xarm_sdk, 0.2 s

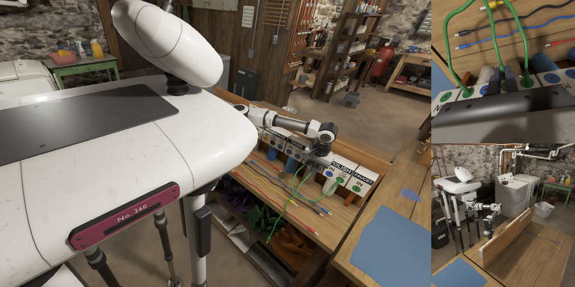R 745 -161 1002, 15 0 -99, -6 100 0, 11. Base. Camera -38 -396 1625, 52 62 -59, 79 -62 4
arm.set_servo_cartesian([744.8, -160.8, 1002.0, -179.7, 8.6, -176.7])
arm.set_gripper_position(87)
base.move(0.0, 0.0, 0.0)

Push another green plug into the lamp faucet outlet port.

arm.set_servo_cartesian([754.9, -161.6, 1002.7, -179.5, 7.3, -176.6])
arm.set_gripper_position(3)
